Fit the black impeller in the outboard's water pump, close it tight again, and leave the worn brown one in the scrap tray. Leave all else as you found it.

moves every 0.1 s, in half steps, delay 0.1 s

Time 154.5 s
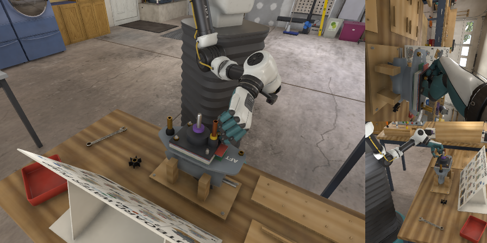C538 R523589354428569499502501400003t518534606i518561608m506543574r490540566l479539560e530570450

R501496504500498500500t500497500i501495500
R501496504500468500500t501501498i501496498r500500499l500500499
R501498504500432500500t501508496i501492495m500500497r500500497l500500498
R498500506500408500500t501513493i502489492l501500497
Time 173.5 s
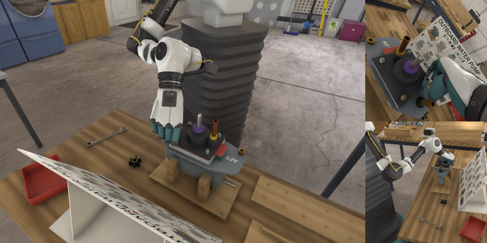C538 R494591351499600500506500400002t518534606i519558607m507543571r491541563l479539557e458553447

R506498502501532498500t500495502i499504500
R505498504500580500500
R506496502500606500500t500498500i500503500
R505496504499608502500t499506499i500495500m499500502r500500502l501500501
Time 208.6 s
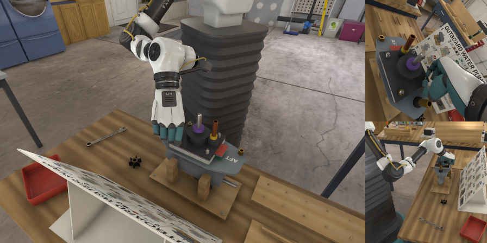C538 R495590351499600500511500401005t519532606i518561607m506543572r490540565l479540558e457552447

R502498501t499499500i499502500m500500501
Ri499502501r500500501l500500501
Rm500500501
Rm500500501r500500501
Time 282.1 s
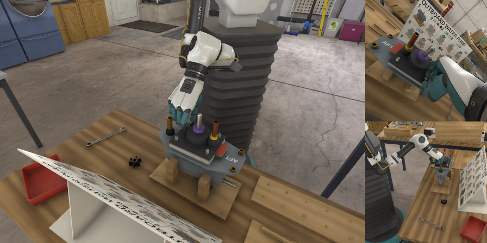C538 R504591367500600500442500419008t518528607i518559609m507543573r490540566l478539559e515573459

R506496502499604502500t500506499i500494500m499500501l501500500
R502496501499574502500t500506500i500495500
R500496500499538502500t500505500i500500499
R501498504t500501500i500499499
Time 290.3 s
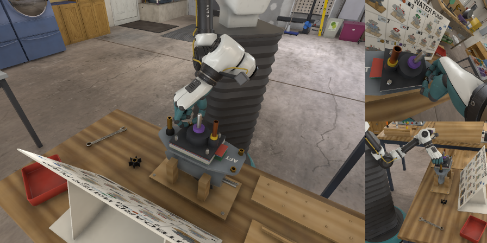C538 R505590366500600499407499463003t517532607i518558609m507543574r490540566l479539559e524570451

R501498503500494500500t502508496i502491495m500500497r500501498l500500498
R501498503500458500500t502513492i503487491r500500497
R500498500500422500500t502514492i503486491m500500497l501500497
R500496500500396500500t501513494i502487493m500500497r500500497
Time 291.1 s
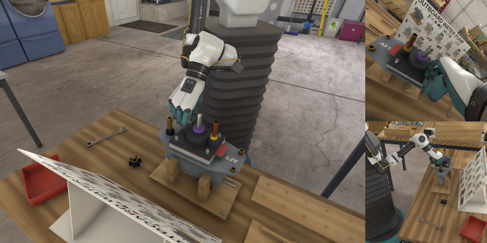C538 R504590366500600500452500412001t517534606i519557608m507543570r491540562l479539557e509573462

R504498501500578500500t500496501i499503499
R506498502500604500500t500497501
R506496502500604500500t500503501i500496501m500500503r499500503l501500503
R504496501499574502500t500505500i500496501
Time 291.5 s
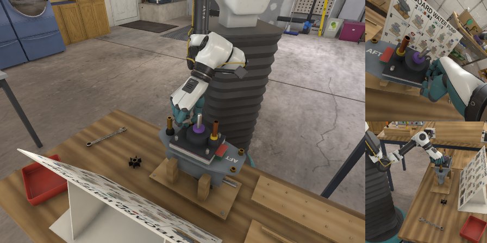C538 R505591367500600500417500443007t517530606i518561607m507543572r491540563l478539557e522571454

R501496503499538502500i500501500r500500502
Rt501502499i501497498
R501496504500494500500t501507496i502491495m500500498r500501498l500500498
R499496502500458500500t502513493i503486493m500500497r500500497
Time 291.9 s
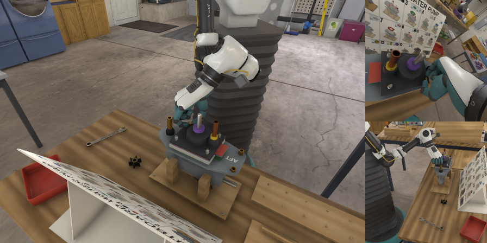C538 R505590367500600500406500466003t518533607i518560608m507543574r490540566l479539560e525570451

R500498500500422500500t501514492i503485491m500500497r500500497l501500497
R499496502500396500500t501514492i500486492m500500497r500500497l501501497
R497494503500396500500t501510495i498490494l501500498
R495492507497426501500t500503499i502496498m500500501r500500501l500500501
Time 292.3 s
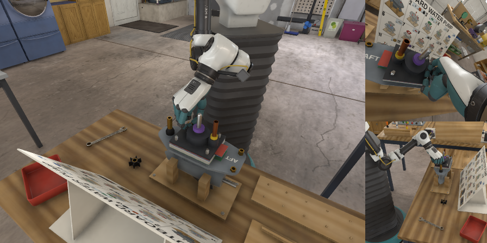C538 R505591366500600500434500425000t519536605i519555607m507543570r490540562l479540556e514573460

Rt499498501i504501500
Rt498496502i502503500
R502496501500498500500t498496501i502503499l500500501
hold
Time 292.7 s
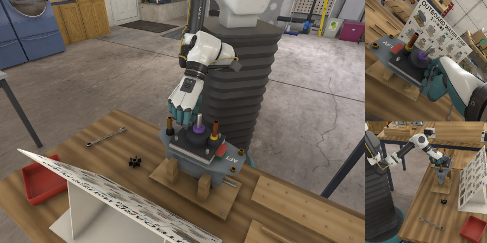C538 R504590367500600499452499412003t519533607i523559608m507543571r490540563l479539557e509573462

Rt499499499i500504500m500500501r500500501
Rt499501499i499505500l500500501
hold
Ri499503500
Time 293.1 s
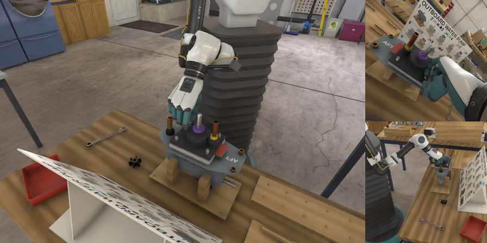C538 R504590367500600499453499412006t518531606i523562607m507543572r490540564l479539558e509573462

hold
hold
R502498501500538500500
R502498501500578500500
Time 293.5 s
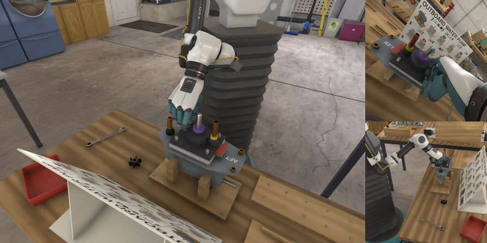C538 R504590366500600499448499415007t518532606i522564607m507543572r490540564l478539559e511573461

R506498502500606500500i500499500
R506496502502604501500i498498500m500500502r500500502l500500501
R504496501502574501500i496496501
R502496501499536502500i497496501
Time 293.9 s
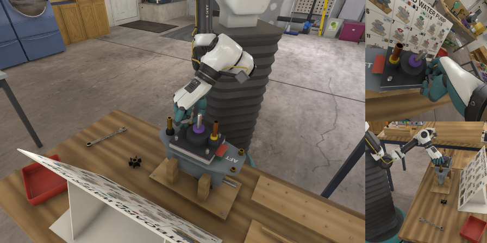C538 R505590367500600500410500457006t518532606i521563607m507543573r490540566l478539559e522571454

Ri499495500
R501498504500494500500i500495500
R501496504500460500500i500495500
R499498502500422500500t500503499i500498498r500500499
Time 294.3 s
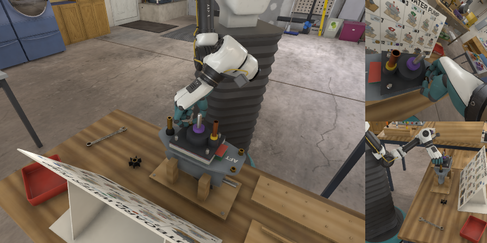C538 R504590366500600500409500458004t518532606i518557609m507543574r490540566l478539560e524571452

R499498502500396500500t501509497i502493495m500500497r500500497l501500498
R502496501500396500500m500500498r500500498
R502494501500428500500t500502499i500498500m500499500r500500501l500500499
R502496501500472500500t499497501i499501501m500500502l499500502
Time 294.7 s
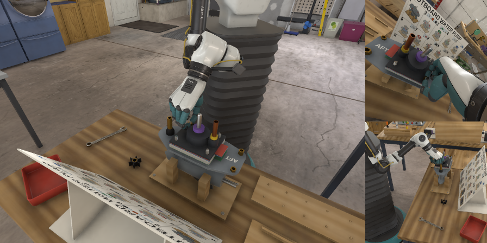C538 R504590366500600500450500414002t518534606i519557608m507543572r490540565l479539558e510573461

R504496501498530499500t499495501i499503501
R503498503500576500500t499494501i499504500l500500501
R506498502500602500500t500497499
R506496502499602502500t500506499i501494499l501500500
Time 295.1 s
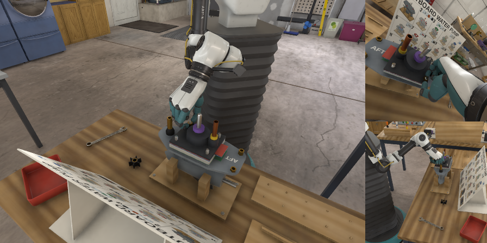C538 R504591367500600500423500436010t517528607i518561608m507543574r490540566l478539560e519572457

R504496501499574502500t500505500i501494500
R502496501499538502500t500504500i500499499
R501496503500510500500t500499500i500498499
R501496504500492500500t501505497i501493496m499500499r500500499l500500499
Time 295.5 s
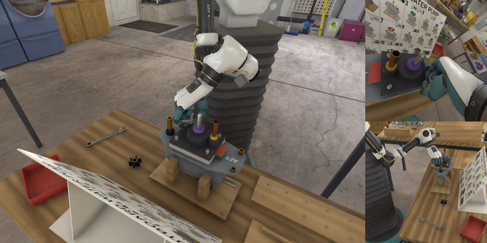C538 R505590366500600500406500465004t517532607i518559608m507543574r490540566l479539560e525570451

R501496503500458500500t501511494i502487493m500500497r500500497l500500497
R499498502500422500500t501514492i503484490l501500497
R499496502500398500500i503486491m500500497r500500497
R499494504499396502500t501511495i502489494l501500499
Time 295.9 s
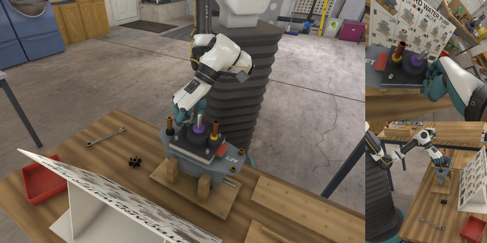C538 R505591366500600500428500431000t518534605i519555607m507543571r490540563l479539557e518573457

R499494504497426501500t500503499i500497499m500500501r500500501l499500500
R499494504498470499500t499498501i498502501l499500501
R499496504500530500500t499495500i498504500
R499496504500576500500t499494501i499504500
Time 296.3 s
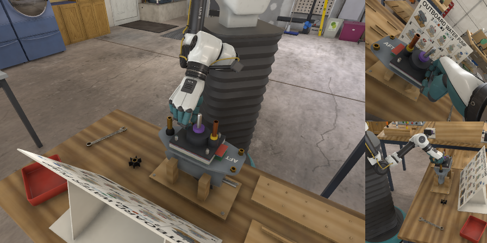C538 R504590366500600500447500415004t519532606i518558608m507543572r490540564l478539557e511573461

R502498505500602500500
R506496502499602502500t499504500i500499500m500500503r500500502l501500502
R506496502499574502500t499505500i500499500
R504496501499538502500t499505500
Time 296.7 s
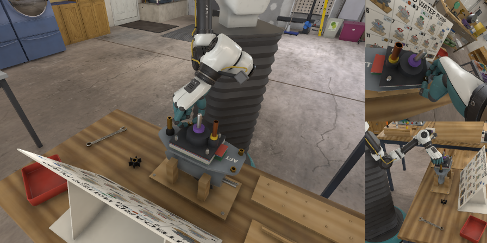C538 R505590367499600500408499461004t518532606i518560608m507543574r490540565l479539559e524571452

R501496503t500504500
R499496502500492500500t500499499i500499499
R499496502500458500500t501504497i501494497m500500498r500500499l500500499
R497498501500422500500t501510494i502489494m500500497r500500497l500500497
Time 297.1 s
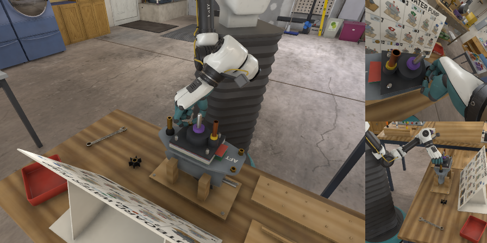C538 R505590366500600500410500457003t517533606i518558607m507543574r490540566l479539559e524571452

R500496500500398500500t502515492i503486492m500500497
R500496500500396500500t501510495i502490495
R502496501498426499500t500503499i501497499m500500501r500500501l500500501
R502496501498470499500t499498500i500502500m500500502r500500502l500500502
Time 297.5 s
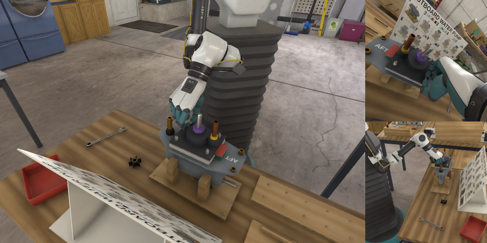C538 R504590366499600500450499413001t519534606i519557607m507543571r491540563l479539557e510573461

R504496501500530500500t498496500i499504500
R504496501500578500500t499496500
R506496502500604500500
R506498502500604500500t500504501i500496501m499500501r500500501l500500501
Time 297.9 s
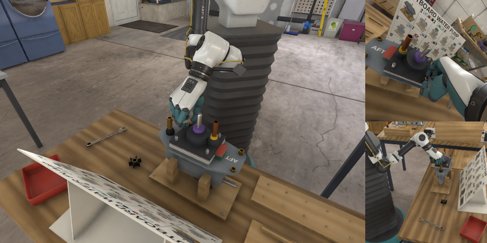C538 R504590367500600500429500430007t518530606i518561607m507543573r491540565l479539558e515573459

R504496501500574500500
R502496501500538500500t500504500i500498500
R501498503500510500500t500501498i500497498
R501498504500494500500t501507496i502492495m500500498r499501498l501500498
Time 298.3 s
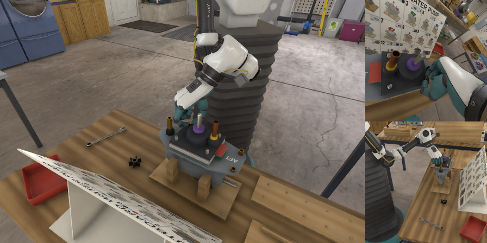C538 R505590366500600500406500465003t517533607i518559608m506543574r491540566l478539559e525570451

R499496502500458500500t502513493i503487492m500500497r500500497
R499496502500422500500t502514493i503486492m500500497r500500497l501500497
R499496502499396502500t501514493i501486492m500500497r500500497
R497494503499394502500t500510495i500490494
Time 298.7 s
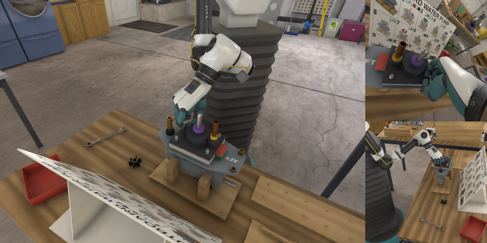C538 R505591366500600500428500431000t520536605i519555607m506543570r490540562l479539556e518573457

R496492505497426501500t499503499i501496498m500500501r500500501l500500501
R496494505t499497501i502501500
Rt499496502i502503500
Rt499496500i501504499
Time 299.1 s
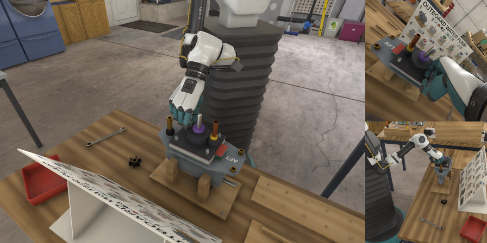C538 R504590366500600499453499412002t520533606i521557607m506543571r490540563l479539557e509573462

hold
Rt499498499
Rt499500499
Rt499501500i499502501m500500501r500500501l500500501
Ri498503501m500500502r500500502l500500502
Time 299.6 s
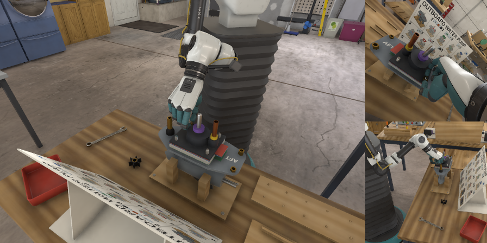C538 R504590366500600499453499412006t519531605i521561607m506543571r490540564l479539557e509573462

Rt499500501m500500502
Ri498502501m500500502
Ri499501500
Ri499500500r500500501
R502496501502520501500
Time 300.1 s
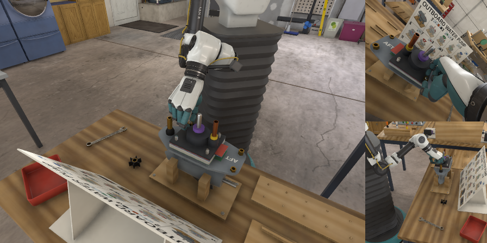C538 R504590366500600499453499412008t518531606i519564608m506543574r490540565l479539559e509573462

R502496501502558501500
R504496501500592500500
R506498502500608500500
R506498502499590502500i500495500
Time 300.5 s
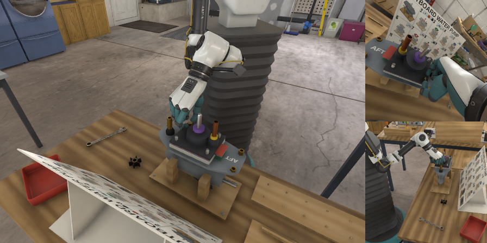C538 R504590367500600500423500436008t518531606i518563608m506543574r490540566l479539559e521572455

R503496503499554502500
Ri500495500
Ri501495500
R501498503502478501500i501495500
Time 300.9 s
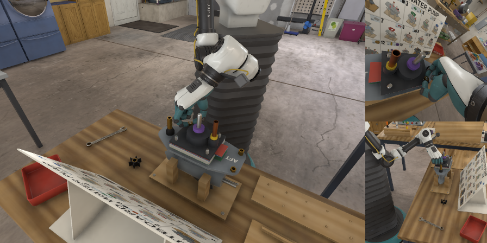C538 R505590366500600499406499465005t518531606i518559608m506543574r490540566l479539559e525570451

R502498501502440501500t500502499i500498498
R502498501500406500500t501507497i501495496m500501498r500500498l500500498
R500496500498390499500t501513495i502490493m500500497r500500497
R501494503498408499500t501510496i502491495
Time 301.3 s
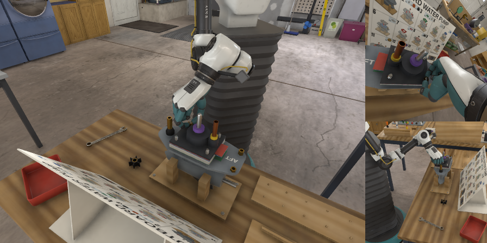C538 R504591366500600500422500438003t518533606i519557607m506543573r490540566l479539559e520572456

R502494501498448499500t500504499i500498498m500499500r499500500l501500500
R502496501500504500500t500498501i499504500m500500502r500500502l500500502
R503496503500558500500t499496501i498506500r500500502
R503496503500594500500t499496501i499506500m500501502r500500502
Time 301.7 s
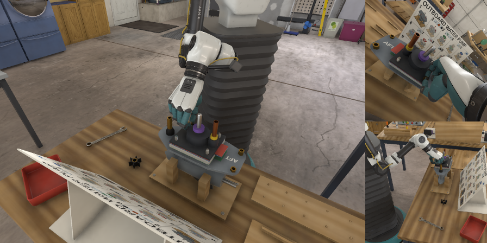C538 R504590366500600500447500415003t518533606i518559607m506543573r490540565l479539559e513573460

R506498502500608500500
R504496501499590502500t500505500i501496501
R502496501499554502500i500496501
Ri500495500
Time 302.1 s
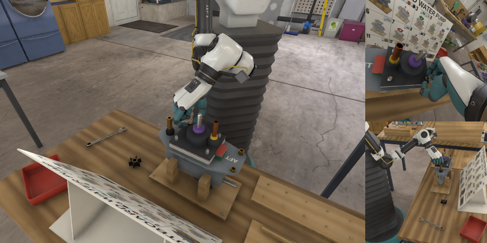C538 R505590367500600500408499460005t517532607i518561608m506544574r490540566l478539559e524570451

Rt500498499i500499499
R499498502500478500500t500504497i501494497m500500499r500500499l501500499
R500498500500440500500t501511494i502490494m500500497r500500497l501500497
R500498500500408500500t502515492i503486492
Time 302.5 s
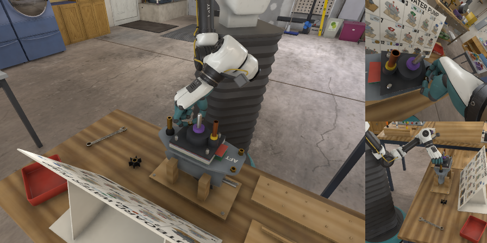C538 R505590366500600500410499457003t518533606i518558607m506544573r490540566l479539559e522571454

R499496502500392500500m500500497r500500497l501500497
R499494502500408500500t500507497i501494497m500500499r500500499l501500500
R499494502500444500500t499499501i500501501m500500502r500500502l500500502
R499494504498500499500t498496502i499503501m500500502r500500502l500500502
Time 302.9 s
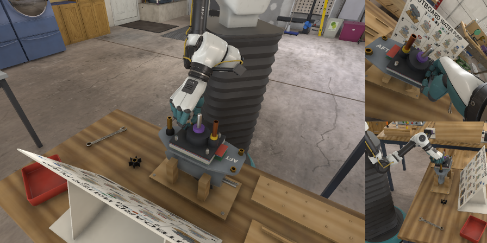C538 R505591366500600500450500413001t519535606i519557607m506544570r490540563l479539556e510573461

R499496504498556499500t498496500i499504500
R502496505500594500500
R506496502500608500500
R506496500499590502500i500496501m500500502r500500502l500500502
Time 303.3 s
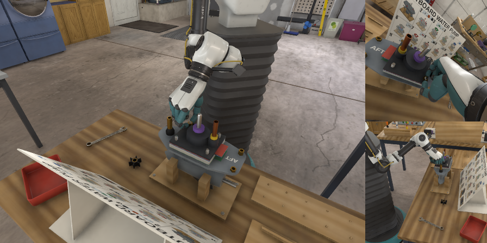C538 R504590367500600500423500437007t517530606i518561607m506544572r490540564l479539558e521572455

R504496499499554502500
R502496501502522501500i500495500m500500502
R501496503500504500500i500499499
R501498504500478500500t501504499i501496497m500500499r500501499l500500499
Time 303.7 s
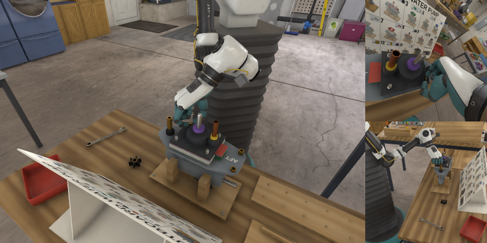C538 R504590366500600500406500465006t517530606i518558608m506543574r490540566l479539560e524570450

R501498503500438500500t501510497i502492495m500500497r500500497l500500497
R499496502500406500500t502514494i503487492m500500497
R500496500500392500500t501513493m500500497r500500497l501500497
R502494501498410499500t500506497i501494496m500500499r500500499l501500500
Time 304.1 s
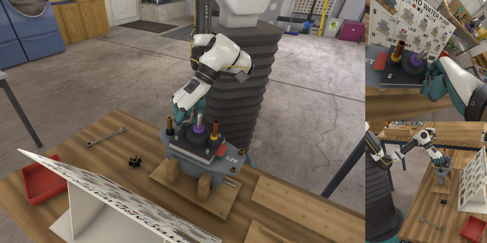C538 R504591366500600500428500431001t518534605i519556607m506543571r490540564l479539557e515573459

R502494501498446499500t499499500i500501500m500500502r500500502l500500502
R502494501498502499500t499496502i500502500m500500502r500500502l500500502
R501496503500556500500t499495501i500503500
R505498504500594500500
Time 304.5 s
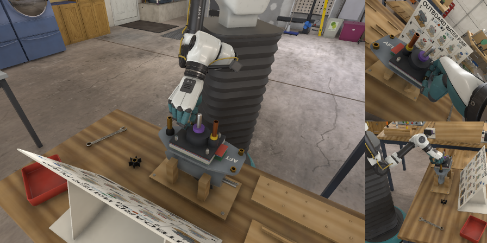C538 R504590366500600500447500415005t518531606i519558607m507543572r490540565l479539558e513573460

R506498502500608500500t500500499
R506496502499590502500t500505500i500496501m500500502r500500501l500500501
R502496501501554503500i499500500
R501498503502522501500t500504500
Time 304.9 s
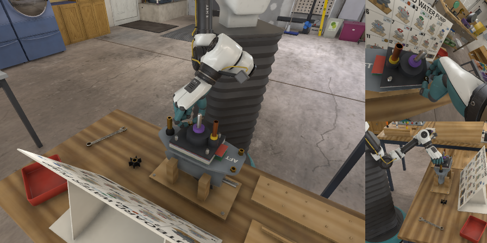C538 R505590367500600499408499461004t518532606i518559608m507543573r490540565l479539559e524570451

R501498503500504500500t500501499i501496498
R501496503500478500500t501507496i502491496m500500498r500501498l500500498
R499496502500440500500t501511494i502488494m500500497r500500497
R499496502500406500500t501510495m500500497l501500497
